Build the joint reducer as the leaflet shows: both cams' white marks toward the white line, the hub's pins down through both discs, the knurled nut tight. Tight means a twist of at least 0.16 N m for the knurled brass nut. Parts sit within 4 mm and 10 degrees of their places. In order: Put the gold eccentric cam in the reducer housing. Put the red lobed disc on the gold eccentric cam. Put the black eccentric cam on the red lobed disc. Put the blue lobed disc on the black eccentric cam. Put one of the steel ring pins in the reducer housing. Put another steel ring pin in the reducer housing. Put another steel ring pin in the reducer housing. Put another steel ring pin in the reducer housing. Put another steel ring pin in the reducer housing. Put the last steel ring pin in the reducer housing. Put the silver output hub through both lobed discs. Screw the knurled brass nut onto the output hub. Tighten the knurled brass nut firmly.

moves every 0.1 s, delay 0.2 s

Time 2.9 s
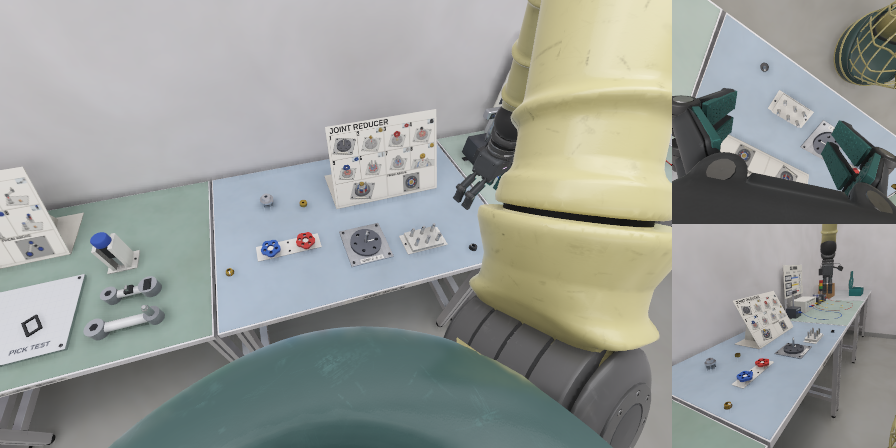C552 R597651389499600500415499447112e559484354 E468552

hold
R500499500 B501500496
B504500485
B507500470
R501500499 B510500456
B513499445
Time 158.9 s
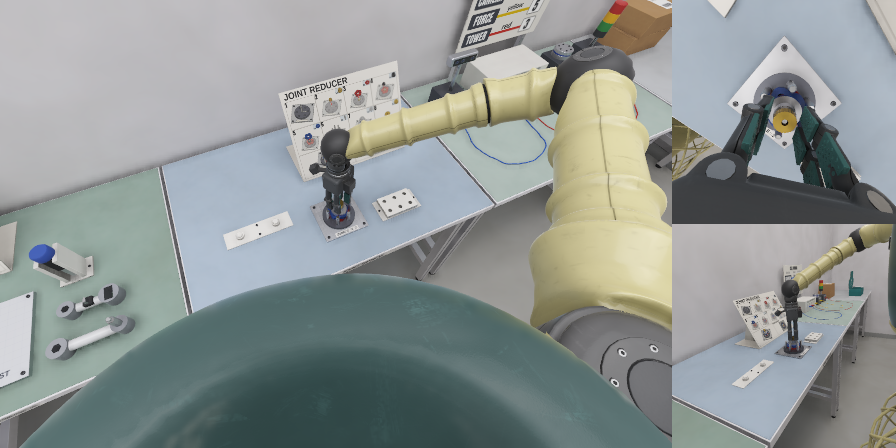C559 R502692380501600500553500585037e609582364 E488560

R500499500499466500500
R500500499499486500500
R500500500500497500500
hold
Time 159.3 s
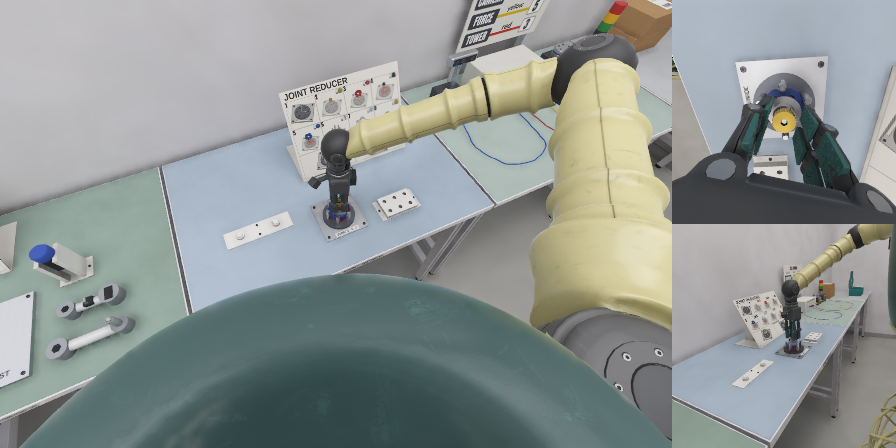C559 R502692380501600500489500599037e607578365 E488560

hold
R499500499
hold
R499500499
hold
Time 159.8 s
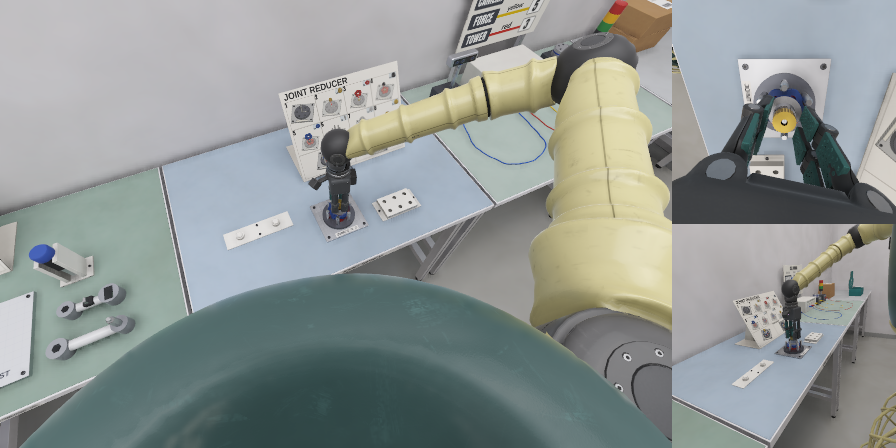C559 R502692380501600500487500599037e607578366 E488560

hold
R499499500500500500480
hold
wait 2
R500500499500501500500
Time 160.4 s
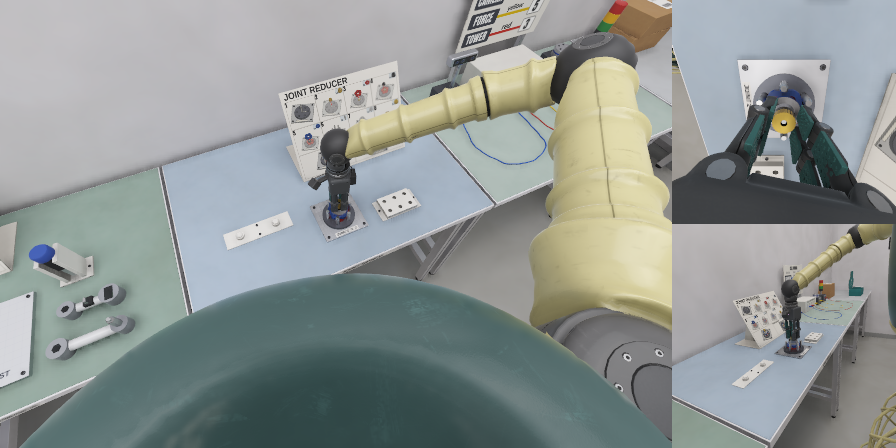C559 R502692380500600500487500599027e607578366 E488560

R500500499500518500500
R500500499500539500500e504507498
R500500498500551500500
R500500498501553500500e505511497
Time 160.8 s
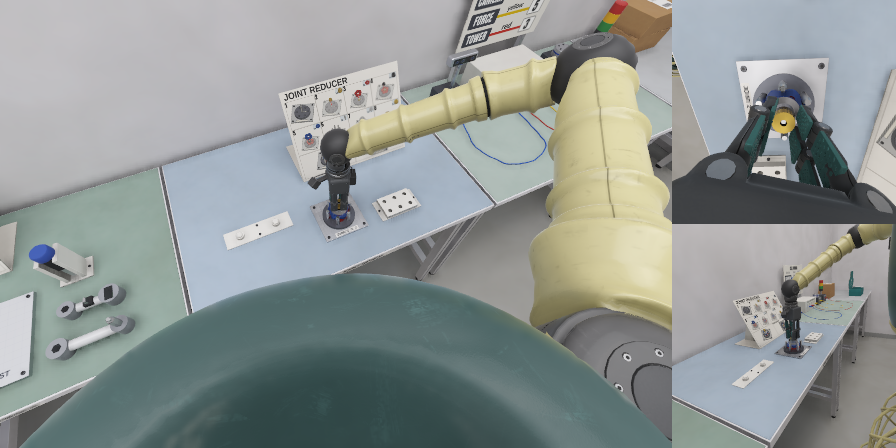C559 R502692380500600500497500600027e607578365 E488560

R499500498501554500500
R499500498500554500500e506514496
R499500498500554500500
R499500497500554500500
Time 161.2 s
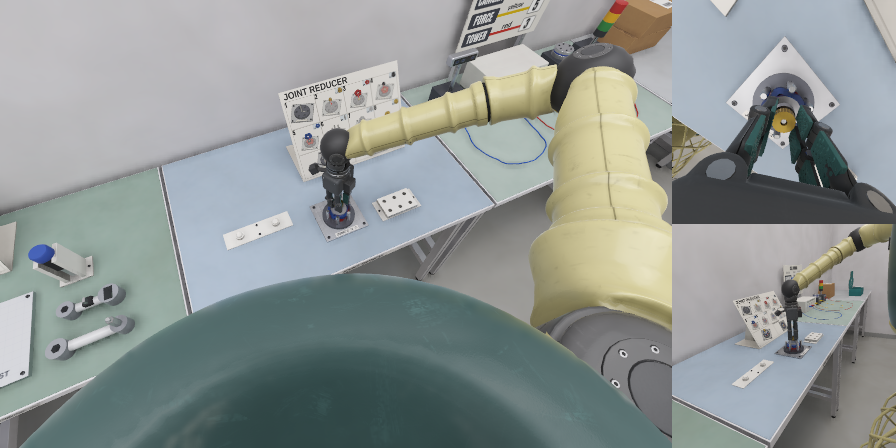C559 R502692380501600501567499574026e609582364 E488560

R499500497501554501500e505512496
R498500497501553500500
R498500497500550500500
R498501498500544501500
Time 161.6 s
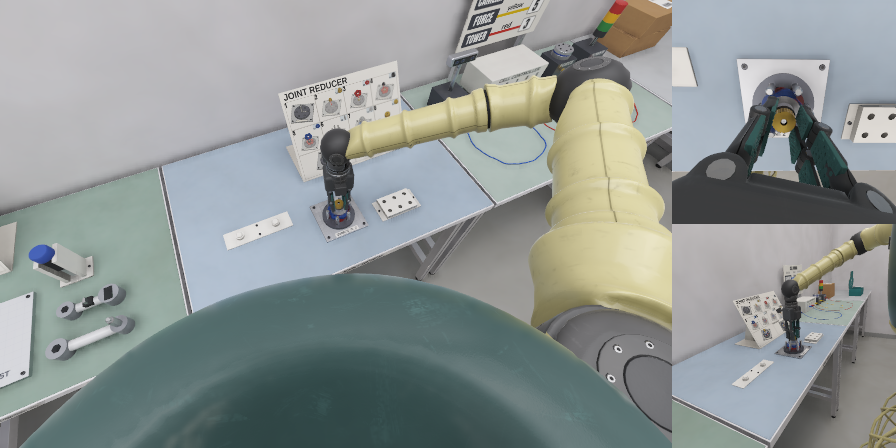C559 R502692380501600501600499505026e611587363 E488560

R498501498500536501500e503510497
R498500498500529501500
R498500498500524500500
R498500498500521500500
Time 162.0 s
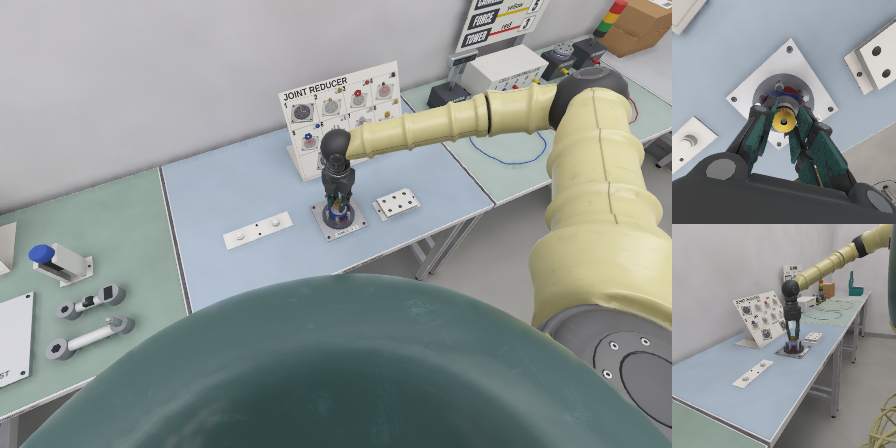C559 R502692380501600501583500444026e612590362 E488559

R498500498500517501500
R498500498499510501500
hold
hold
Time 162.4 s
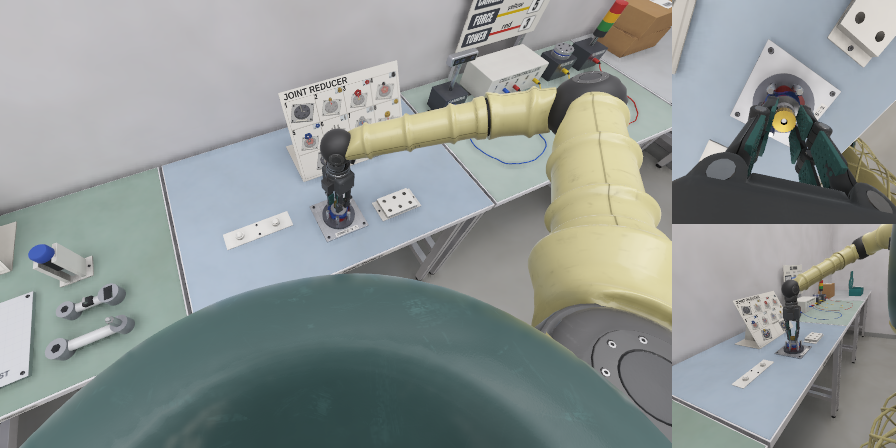C559 R502692380501600501563500422027e613592361 E488560

R499500500500500500500
hold
hold
hold
hold
